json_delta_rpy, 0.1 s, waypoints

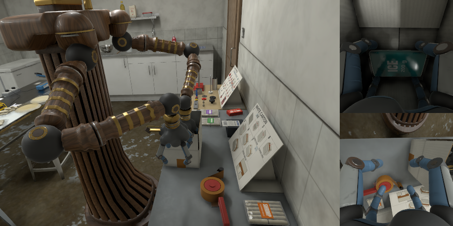R 484 -323 961, 0 26 -97, 70 69 18, 104, tips 0 -62 179, 62 0 179, 0 62 179, -62 0 179. L 487 8 784, 0 0 -100, -71 -71 0, 150, tips 0 80 179, 81 1 179, 4 -89 178, -86 2 178. Base. Camera 629 -1102 1544, -18 88 -43, 98 17 -7

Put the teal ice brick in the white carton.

{"right": {"position": {"x": 0.2, "y": 0.4, "z": 0.0}, "rotation": {"roll": 0.2, "pitch": 0.3, "yaw": -0.8}, "thumb": {"thumb_x": 0.0, "thumb_y": 0.1, "thumb_z": 0.0}, "index": {"index_x": -0.2, "index_y": 0.0, "index_z": 0.1}, "middle": {"middle_x": 0.0, "middle_y": 0.1, "middle_z": -0.1}, "ring": {"ring_x": 0.3, "ring_y": 0.0, "ring_z": 0.0}}, "left": {"position": {"x": 0.3, "y": 0.1, "z": -0.1}, "rotation": {"roll": -0.1, "pitch": 0.1, "yaw": 0.0}, "grip": 0.76, "thumb": {"thumb_x": 0.0, "thumb_y": -1.9, "thumb_z": 0.0}, "index": {"index_x": -3.0, "index_y": -1.0, "index_z": 0.0}, "middle": {"middle_x": -1.3, "middle_y": 0.9, "middle_z": 0.9}, "ring": {"ring_x": 1.0, "ring_y": -1.7, "ring_z": 0.7}}, "base": {"forward": -0.4, "left": 0.1, "turn_left": 0.0}}
